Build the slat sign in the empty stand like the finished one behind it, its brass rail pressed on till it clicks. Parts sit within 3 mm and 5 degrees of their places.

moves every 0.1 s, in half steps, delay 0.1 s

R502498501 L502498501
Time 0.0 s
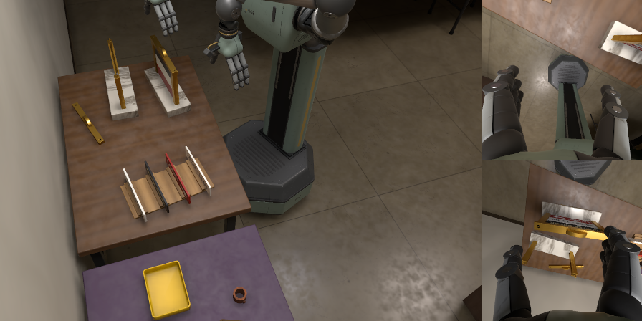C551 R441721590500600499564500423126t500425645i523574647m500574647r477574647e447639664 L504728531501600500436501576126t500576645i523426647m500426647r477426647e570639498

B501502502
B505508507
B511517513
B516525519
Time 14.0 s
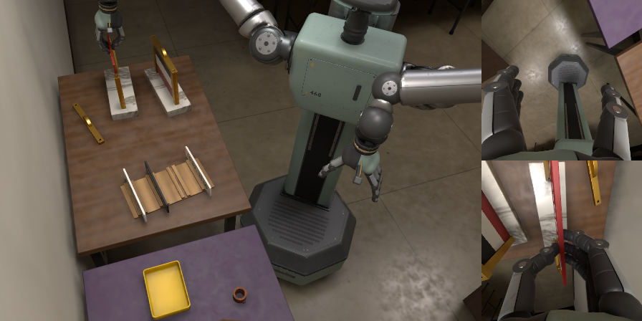C551 R397744578486599496406486471000t500490644i523507646m500507646r477507646e482659582 L587728420501600501407501538126t500576645i523426647m500426647r477426647e662639421

R502518501
R502518501
R502518501
R502524501
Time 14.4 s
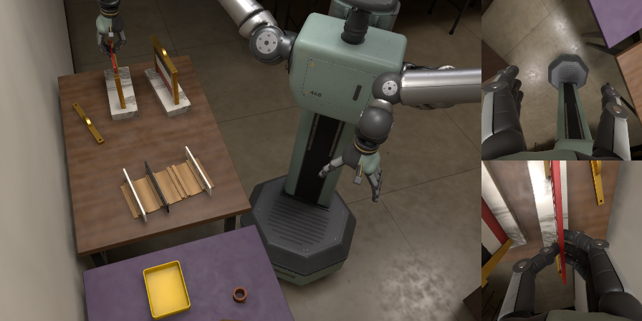C551 R397748578486599496405486471000t500490644i523507646m500507646r477507646e482661584 L587728420501600501407501538126t500576645i523426647m500426647r477426647e662639421

R502532501
R501542502
R501550502
R502556501
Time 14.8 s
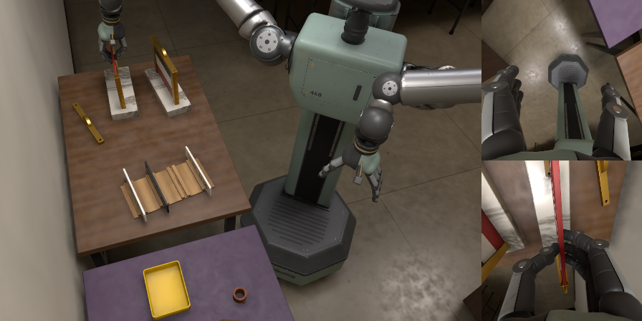C551 R397757578486599496405486471000t500490644i523507646m500507646r477507646e481665585 L587728420501600501407501538126t500576645i523426647m500426647r477426647e662639421

R501556502
R501556502
R503558503
R503554503
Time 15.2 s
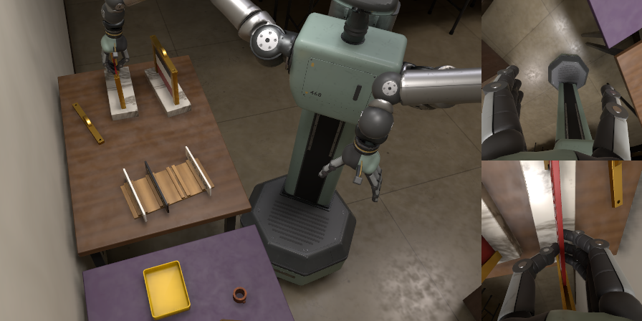C551 R397770578486599496406486470000t500490644i523507646m500507646r477507646e479671586 L587728420501600501407501538126t500576645i523426647m500426647r477426647e662639421

R501548502
R501538502
R503526503
R503518503
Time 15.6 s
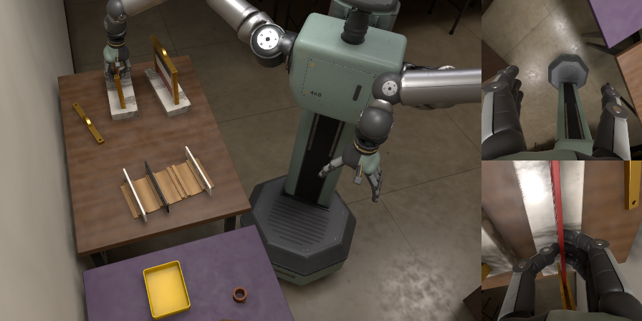C551 R397780578486599496406485470000t500490644i523507646m500507646r477507646e477676586 L587728420501600501407501538126t500576645i523426647m500426647r477426647e662639421

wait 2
R501496502t500527484i500483491m500483491r500485493
Rt500511495i500493497m500493497r500494498
Rt500499500i500501500m500500501r500501500
Rm500501500
hold
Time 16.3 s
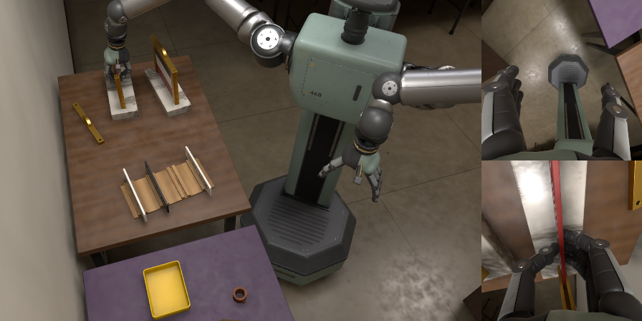C551 R397781578486599496406485470002t500488644i523508646m500508647r477508646e477677586 L587728420501600501407501538126t500576645i523426647m500426647r477426647e662639421

R504494501t500500499i500500499m500501499r500501499
R504478501t500498499i500502499m500502499r500502499
R502458501t500493500i500508500m500508500r500509500
R502440501500492500500t500491500i500509500m500509500
R502426499500482500500t500493501i500507501
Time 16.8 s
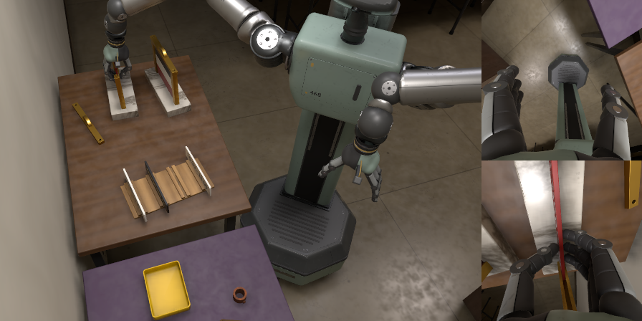C551 R397777579486599496406485470007t500486644i523511646m500511646r477511646e478675587 L587728420501600501407501538126t500576645i523426647m500426647r477426647e662639421

R502426499500472500500t500497501
R502430499500466500500
R502430499500462500500
R502432499500462500500t500501500
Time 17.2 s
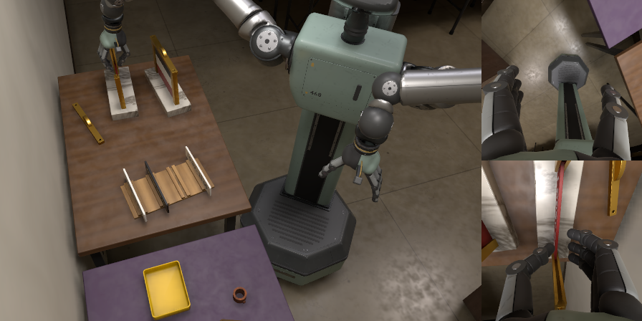C551 R397762578487599494413485453021t500479645i523518647m500518646r477518646e480666585 L587728420501600501407501538126t500576645i523426647m500426647r477426647e662639421

R502432499500464500500
R506432495500464500500
R512434487500462500500
R519442477500462500500
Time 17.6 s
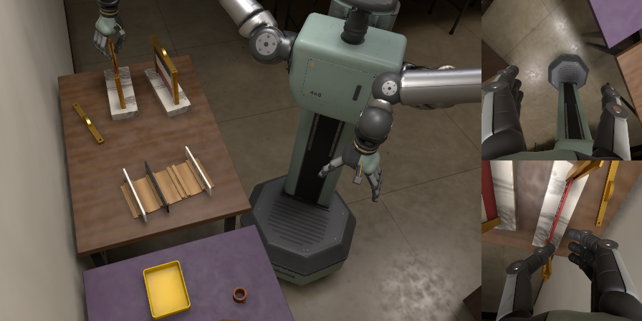C551 R397749578489599491427486433020t500480645i523518647m500518646r477518646e481658581 L587728420501600501407501538126t500576645i523426647m500426647r477426647e662639421

R529456467500462500500e522460483
R538472457500464500500e526464491
R541490452500464500500
R542502450498462499500
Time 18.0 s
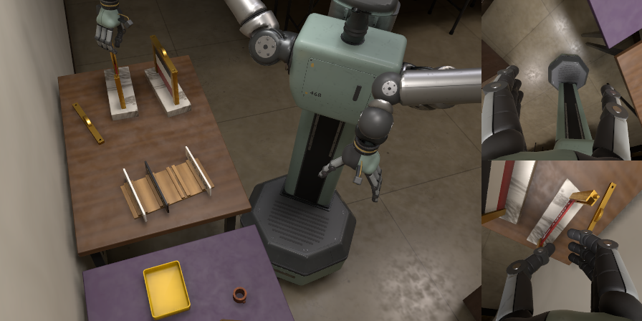C551 R403738571492599488452486413020t500480645i523518647m500518646r477518646e486649578 L587728420501600501407501538126t500576645i523426647m500426647r477426647e662639421

R542512450498462499500
R542514450500464500500
R541514452500464500500
R544514450500462500500
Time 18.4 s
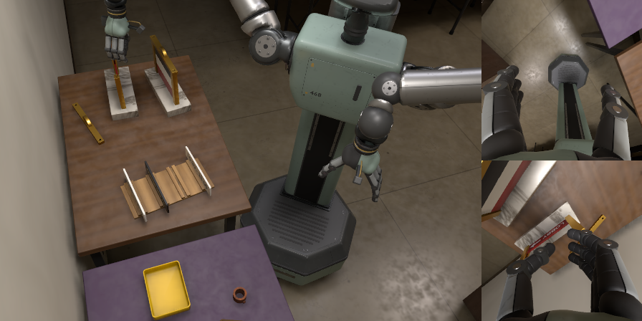C551 R411739561495599486475485404020t500480645i523518647m500518646r477518646e490646579 L587728420501600501407501538126t500576645i523426647m500426647r477426647e662639421

R544516450500462500500
R541516452500464500500
R542516450500464500500
R541514452500464500500
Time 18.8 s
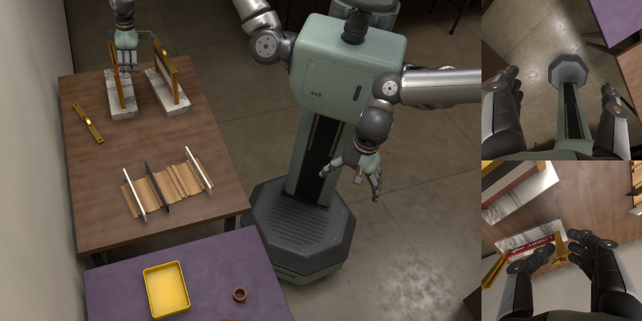C551 R421743548500599486507486401020t500480645i523518647m500518646r477518646e492644579 L587728420501600501407501538126t500576645i523426647m500426647r477426647e662639421

R542514450500462500500e493508502
R541514452501464498500e490514505
R542514450499464498500
R541516452500462500500
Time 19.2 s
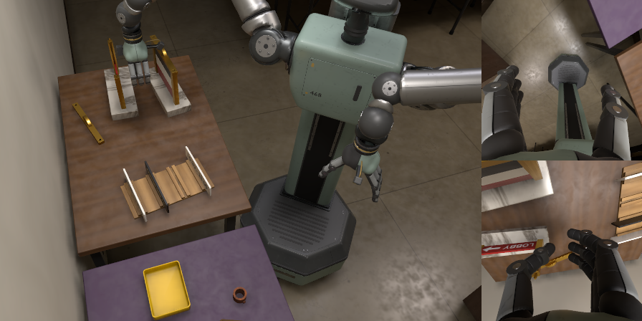C551 R430747537504599486534486407020t500480645i523518647m500518646r477518646e492645579 L587728420501600501407501538126t500576645i523426647m500426647r477426647e662639421

R542516450500462500500
R543514448500464500500
R542514450500464500500
R541516452500462500500
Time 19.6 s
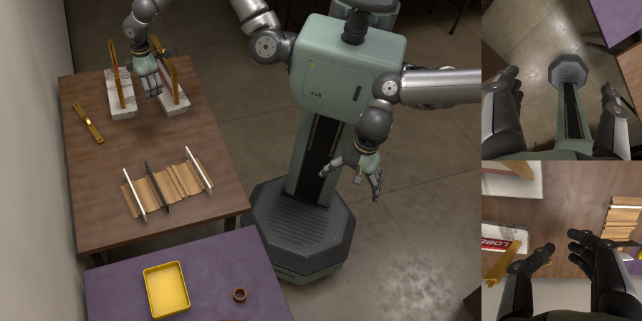C551 R439750525507599488559486420020t500480645i523518647m500518646r477518646e489645577 L587728420501600501407501538126t500576645i523426647m500426647r477426647e662639421

R542516450500462500500
R542516450500464500500
R543516448498464499500
R540514449498464499500
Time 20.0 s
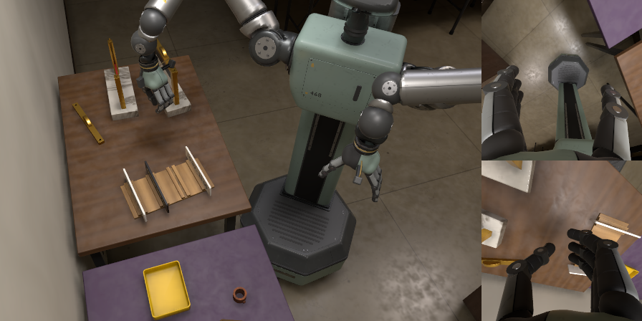C551 R448754514510599491579486440020t500480645i523518647m500518646r477518646e485646572 L587728420501600501407501538126t500576645i523426647m500426647r477426647e661639421

R542514450500462500500
R542514450500464500500
R543516448500464500500
R542516450500464500500
